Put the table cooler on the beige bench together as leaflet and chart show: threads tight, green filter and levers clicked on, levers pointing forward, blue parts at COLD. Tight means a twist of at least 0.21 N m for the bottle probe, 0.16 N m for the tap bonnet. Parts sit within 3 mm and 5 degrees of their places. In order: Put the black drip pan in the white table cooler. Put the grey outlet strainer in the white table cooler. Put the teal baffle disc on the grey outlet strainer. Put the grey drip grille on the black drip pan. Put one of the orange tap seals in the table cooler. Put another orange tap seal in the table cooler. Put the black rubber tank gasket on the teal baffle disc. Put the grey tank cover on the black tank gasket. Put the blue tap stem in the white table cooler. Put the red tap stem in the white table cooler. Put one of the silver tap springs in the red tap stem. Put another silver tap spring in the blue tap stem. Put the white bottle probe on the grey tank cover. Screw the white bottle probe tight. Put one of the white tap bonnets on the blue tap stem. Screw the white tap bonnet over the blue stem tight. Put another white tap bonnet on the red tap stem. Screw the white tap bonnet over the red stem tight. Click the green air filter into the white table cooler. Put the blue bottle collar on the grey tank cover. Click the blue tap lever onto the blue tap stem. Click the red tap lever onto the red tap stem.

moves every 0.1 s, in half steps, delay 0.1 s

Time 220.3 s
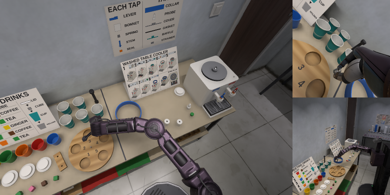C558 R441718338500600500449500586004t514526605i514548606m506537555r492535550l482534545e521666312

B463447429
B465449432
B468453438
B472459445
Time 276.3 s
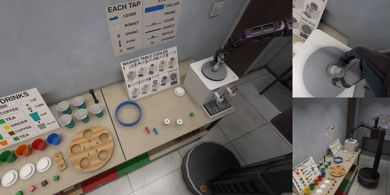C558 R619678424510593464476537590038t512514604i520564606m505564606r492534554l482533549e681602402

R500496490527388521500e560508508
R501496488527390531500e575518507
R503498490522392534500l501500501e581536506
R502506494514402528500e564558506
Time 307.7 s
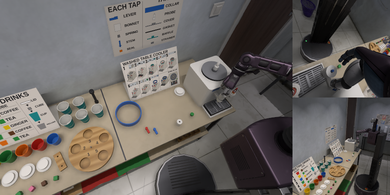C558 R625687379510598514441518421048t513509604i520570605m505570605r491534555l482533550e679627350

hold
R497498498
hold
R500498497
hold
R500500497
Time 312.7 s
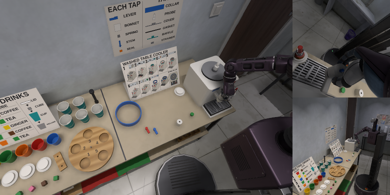C558 R626700379496599517522517404032t512516604i520561605m505561605r492534556l482533550e663618360

R497498498500584500500t501512498m500494499r500500497l501500498
R497498498500606500500i499493499m500493499l501500498
R496500499500610500500m500492498r500500498
R494500501500612500500t502514497i499492498r500500498l500500498e548498474
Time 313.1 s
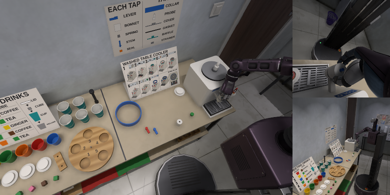C558 R626700379506598517466518408030t512518604i520561605m505561605r492534553l483533547e669619357

R496500502500612500500t503516496i499491498m500491497r500500498l500500498
R498498503500612500500t503517496m499490497r500500498
R499500502502612501500r500500498l500500498e555500461
R500500503503612500500i498491498r500500498e550504460
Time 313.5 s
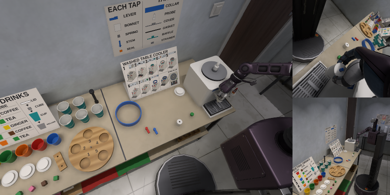C558 R625700379516598507411518459030t513518604i521561605m505561605r492533550l482533545e678619351

R500498503503610500500l500501499
R500498503502602501500
R500500503502592501500t501516496i499490498r500501499l500501499
R502500501500586500500
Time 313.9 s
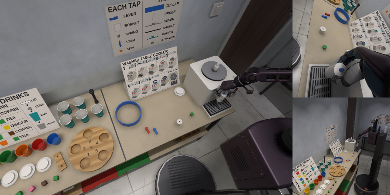C558 R625700379517598495406518530030t514518604i520561605m505561605r492534549l482534544e686617345

R502500501498586499500
R502500501500592500500
R502500501501600498500t499516496r499501499l500501499
R503500500501608498500e491526508
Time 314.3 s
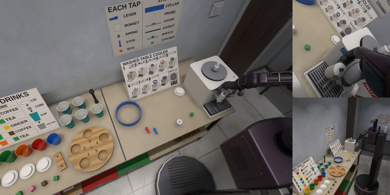C558 R625700379510598485442518579030t514518604i520561605m505560605r492534548l482534543e688619343

R503500500501612498500
R503500500500612500500
R503500500500612500500e455502539
R502500497498610499500e436476551
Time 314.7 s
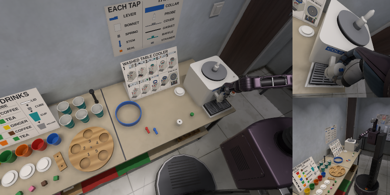C558 R625700379497598482514518597030t513518604i521560605m505560605r491535547l482535542e685625346

R502500497500596497500e433456552
R502498497500578497500
R502498497500548500500
Rt501518496i498492498m501493498r500501500e479480511
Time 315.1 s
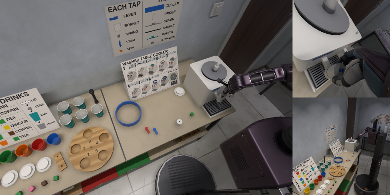C558 R625700379488598487569517571030t512517604i520560605m505559605r491535547l482535542e673620355

R501498498500504500500
hold
hold
Rt500510498i499496499m500496499
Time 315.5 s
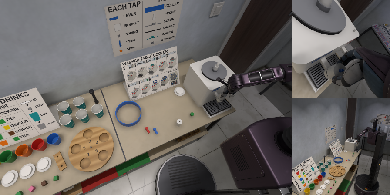C558 R626700379488598488572517568030t513517605i520560605m506559605r491536547l482535542e672620355

Rt500501500i500499500m500499500
Rt500498500i500502500m500502500
R500498497500492500500t500497500i500504500m500504500
R498500499500456500500t500495500i500507500m500507500r500500501l500500501
R496500499500416500500i500505500r500498503l501498502
R494498498499392502500t500498500r500498505l500499503e542472472
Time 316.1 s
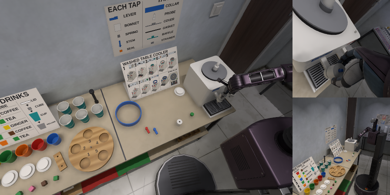C558 R626700379489598486564518575038t513513605i520564605m506564605r491536547l482535542e674620354

R494498498499388502500i500501500m499501500r500499503l500499505e555496461
R494498498502386501500t500501500r500500502l500499504e562516452
R497500498502388501500r500500502l500500503e554518453
R497498498502388501500e537508465
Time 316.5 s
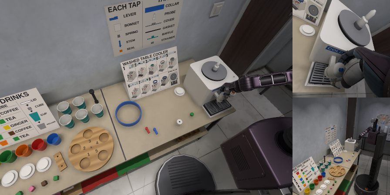C558 R626700379500598481503519598044t513511605i520567605m505567605r492534551l482534547e683619347

R493498500500388503500r500500502l501500501
R493500500499398502500m501502500r500500502
R493498502500412500500
R496498502502418501500l500500501e492494507
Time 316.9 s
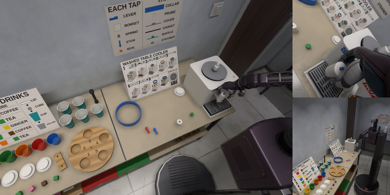C558 R626700379513598488428518566043t513511605i520567605m505567605r492534554l482533549e688617343

R498498499502416501500r500500501e503526500
R499498494500414500500
R499500494500408500500m500499500e490544507
R496500495500396500500
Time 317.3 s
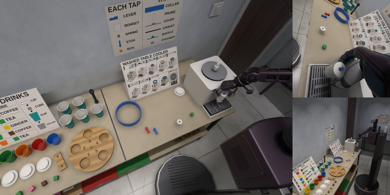C558 R626700379518598498403518516043t513511605i520567605m506568605r492534555l482533550e686619344

R498500496500390500500
R498498496500388500500e455512536
R498500496500386500500e447498540
R500498497500386500500
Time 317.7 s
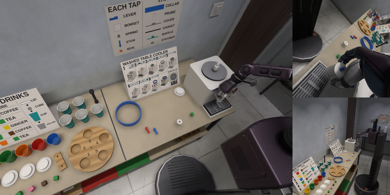C558 R626700379515598510418518446043t513511605i520567605m506567605r492534555l482533550e681625349

R500498497501388498500e445478536
R501500496501388498500e438464538
R501498498501400498500e443458532
R503498500501418498500e457470520
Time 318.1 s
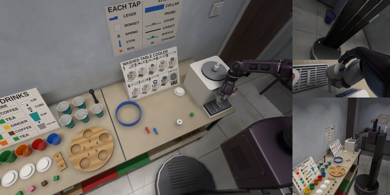C558 R625700379502598517482517403043t513511605i520567605m506567605r492534555l482533550e669621357

R503498500501444498500
hold
R500498497500494500500
hold
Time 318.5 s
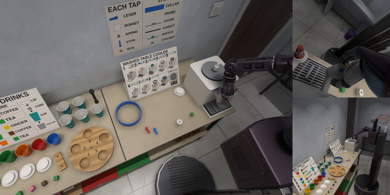C558 R626700379496598517522517404043t513511605i520567605m506567605r492534555l482533550e663618360

hold
Rt500505500i500495500m500495500
R498500499
Rt500505500i500495500m500495500
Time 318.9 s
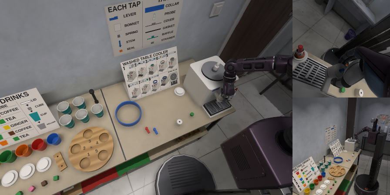C558 R626700379495598517522518404038t513514605i520564605m506564605r492534555l482533550e663618360

Rt500505500i500496500m500495500
Rt500505500i500496500m499500500
Rt500504499i500499500m500498499
Rt500511497i499496499m500495498r500500498l500500498
R497500498500506500500t501516496i499493499m500492498
R497498498500544500500t501512497i499494499m500494498r500500497l501500498
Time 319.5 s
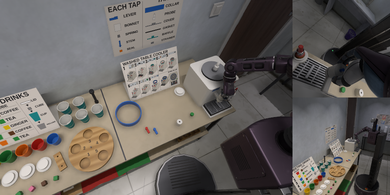C558 R626700379495598517522518404032t513517605i520561605m505562605r492534555l482533550e663618360

R497498498500584500500t501512498m500493499l501500498
R496498499500606500500i499494499r500500498
R496498499500612500500r500500498l500500498
R494500501501612498500t501513497i499493498m499492497r500500498l500500498
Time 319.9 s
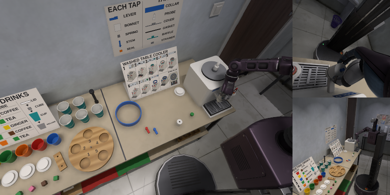C558 R626700379504599517476517405031t513518604i520561605m506562605r492534552l482533547e669620357

R494500501500612500500t501514496i499492498m499491497r500500498e551494469
R496500502502612501500t501516496i499491498m499490497r500500498l500500498
R498498503502612501500t501517495r500501498e551494463
R499498504500612500500l500501498e548500464
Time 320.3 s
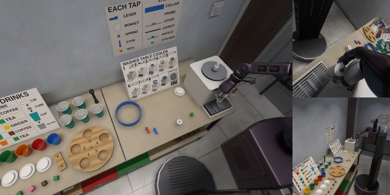C558 R625700379515598509415518450030t513518604i520560605m505561605r492534550l482533545e679619351

R499498504500610500500t501517496r500501499
R499498504501604498500e531496473
R499498504501598498500
R502500504503594500500r500501499l500501500
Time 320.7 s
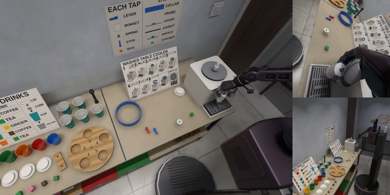C558 R625700379517598495405518524030t514519604i520561605m505561605r492535548l482534543e686618345

R502500504501596498500
R503500502501598498500
R503500502501606498500
R505500504500612500500
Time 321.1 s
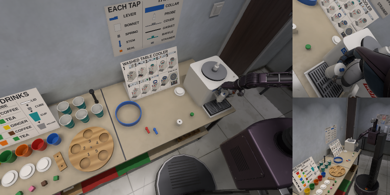C558 R625700379511598486440518578030t514519604i520561605m505561605r492536547l482535543e689622342

R505500504500614500500
R504500501500614497500e462516534
R504500498500614497500t498517495e445486549
R504500498500606497500e433464555
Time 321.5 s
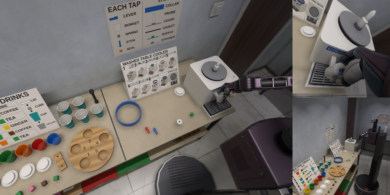C558 R625700379497598482512518598030t514518605i520560605m505560605r492536547l482535543e685627345

R504498498500590497500t498513497i499493499m500494498e439456547
R504498498498566499500i499494499e453466532
R504498498498536499500t500516496m500494498
Rt500519496i499494499m500493498
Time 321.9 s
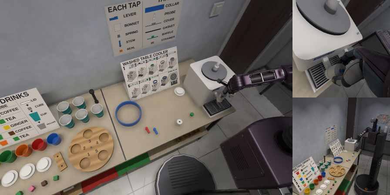C558 R625700379488598487567518572030t513517605i520559605m505560605r492536547l482535543e673620355

R502498497t500520495i499493498
hold
Rt500517496i499494498m500494498
Rt500507499i499498500m500497499e499492502
Rt500499500i500501500m500501500
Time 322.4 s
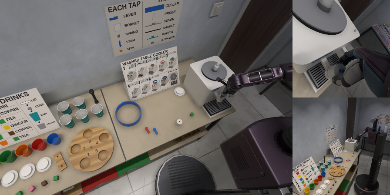C558 R625700379487598488571518568030t513517605i520559605m506560605r492536547l482535543e672620355

R501498496t500497500i500503500m500503500
R501498496500496500500t500496500i500505500m500505500
R497500498500464500500t499496499i500507500m500506500r500500502l500498502e505478496
R496500499500422500500r500499503l500499502
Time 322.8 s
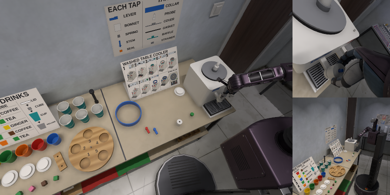C558 R626700379488598488571518568037t513513605i520562605m506563605r492536547l482535543e672619355

R493498500500396500500t500499500r500498504l500499505e549490469
R494498498499390502500t500501500r500499505l500500503e568520454
R495498496499388502500
R497498498502388501500r500500503l500500501e558518454
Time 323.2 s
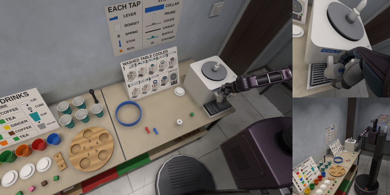C558 R625700379497598482517518597044t513510604i520567605m506567605r492534552l482534547e679617350

R496498499502386501500r500500502l501499503e548516456
R496500499502388501500m500502500
R494502501499396502500
R494500501499408502500
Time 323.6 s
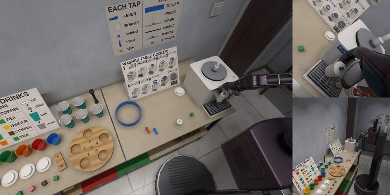C558 R626700379511598486443518580043t513511604i520567605m505566605r492534555l482533550e688619343

R493498502500416500500m500502500e491492508
R496498499502416501500e503528500
R498500496500414500500
R499500494500406500500m500499500
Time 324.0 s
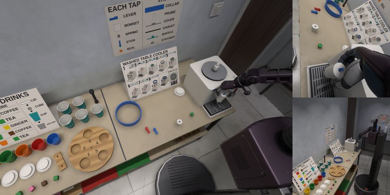C558 R625700379517598495407518532044t513511604i520567605m505568605r492534555l482533550e687618344

R498498496500398500500
R496498495499390502500
R498500496500388500500
R498500496500386500500e449508537
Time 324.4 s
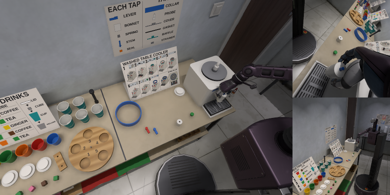C558 R626700379517598506408518465043t513511604i520567605m505567605r492534555l482533550e683623348

R501500496500388500500
R500498497500388500500e445486536
R500500497501388498500e439466537
R501498498501396498500e442458533
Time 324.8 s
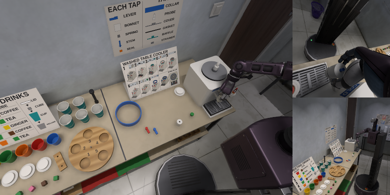C558 R625700379506599516460517410043t513511604i520567605m505567605r492534555l482533550e673624355

R501498498501414498500
R501498498501442498500
R501498498501472498500
R501498498500492500500
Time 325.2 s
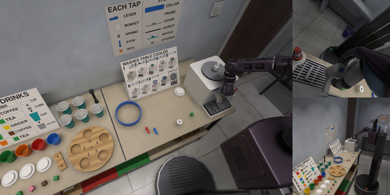C558 R625700379496598517519517403043t513511604i520567605m505567605r492534555l482533550e664619359

hold
hold
Rt500505500i500495500m500496500
hold
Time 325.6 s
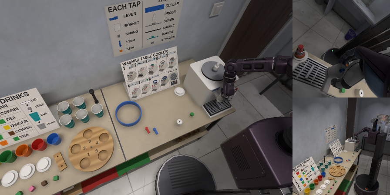C558 R626700379495598517523517404043t513511604i520567605m505567605r492534555l482533550e664619359

R498500499t500505500i500495500m500496500
Rt500504500i500496500m500496500
Rt500504500i500496500m500496500
Rt500499500i500501500m500501500
Rt500506499i499498500m500498499l500500499
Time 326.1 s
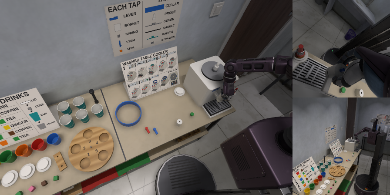C558 R626700379495599517522517404032t513516604i520561605m505562605r492534555l482533550e664619359

R497498498501508498500t501513497i499495499m500494498r500500497l500500498
R497498498501544498500t501518496i499492498m500492498
R497498498500584500500i499492498m500492498l501500498
R496498499502606501500t501517496i499491498m500491498r500500498l501500498
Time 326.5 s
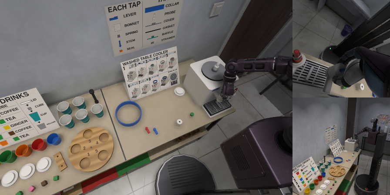C558 R626700379498598517511517402030t513518604i520560605m505561605r492534553l482533549e665619359

R494500498502612501500r500500498
R494500501500612500500t502516496r500500498l500500498e547488475
R496498502500610500500r499500498l500500498
R496498502500612500500e551494466
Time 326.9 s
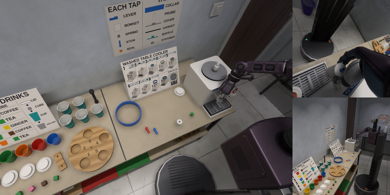C558 R626700379511598514440518422029t512519604i520560605m506561605r492534551l483533546e674620354

R498500503502612501500r500500498l500500498
R499500504502612501500e549502462
R499500504501610498500
R499500504500604500500
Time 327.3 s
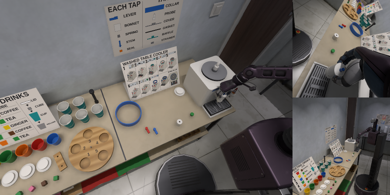C558 R625700379518598500402518496029t513519604i520560605m506561605r492534548l482533544e683619347

R500500503500598500500m499490497r500501499l500501499
R500500503500598500500
R502500504501604498500
R503500502501612498500
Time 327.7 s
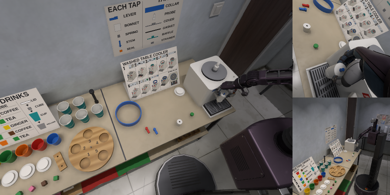C558 R625700379514598488423518561029t514519604i520560605m505561605r492535548l482534543e687616344

R503500502501614498500m500491497r499501499l500501500e511578483
R505500504500614500500
R506500502498614499500
R503500500498614499500e456502542
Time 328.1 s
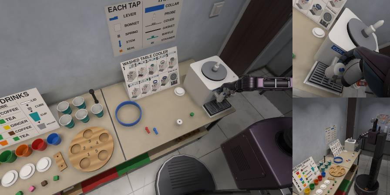C558 R625700379501598482489518598029t515518604i520560605m506561605r491535547l482535543e688629342

R503500500498614499500e439472557
R504500498500600497500e432448559
R504498498500584497500e434444550
R504498498500556497500e456456532
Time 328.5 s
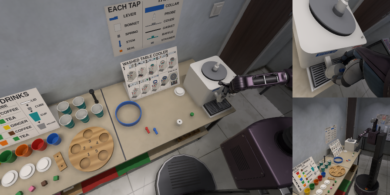C558 R625701379489598486557518580029t514518604i520560605m506560605r491536547l482535543e678625351

R502498497501528498500t499518496m499493498r500501500
R502498497500508500500
hold
hold
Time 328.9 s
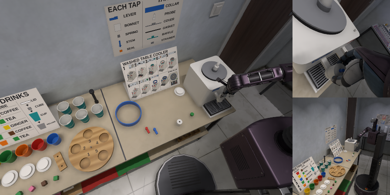C558 R626700379487598488572517568030t514517605i520559605m505560605r491536547l482535543e672620355

Rt499514497i499496499m500495499e499494502
Rt500504500i500499500m500499500
Rt500499500i500501500m500501500
R500500497500492500500t500497500i500503500m500503500
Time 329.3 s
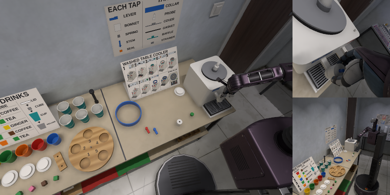C558 R626700379487598488572517568031t514516605i520559605m505560605r491536547l482535543e671619356

R497500498500454500500t499496500i500506500m500506500e506478495
R496500499500414500500t498496499i500506500m500506500r500500503l500499503
R494498498499392502500r500498505e551494466
R495498496499388502500t499500499i500502500r500497504l501499505e569524452
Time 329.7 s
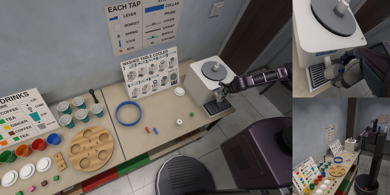C558 R626701379493598484541517590042t513511604i520565605m505566605r491536549l482534545e674616354

R495498496500386500500t500501500r500499504
R497498498502388501500r500500504l501499503e554518456
R496498499502388501500i500501500e543514460
R493500500502388501500
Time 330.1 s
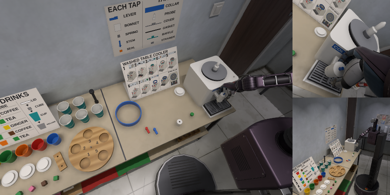C558 R626700379507598483466518592041t513511604i520566605m504564605r492534554l482533549e685619346

R492500501499398502500m501503500r500500501l500500501
R492500501499410502500m501504500e486472512
R493498502500414500500e492498507
R496498499500414500500
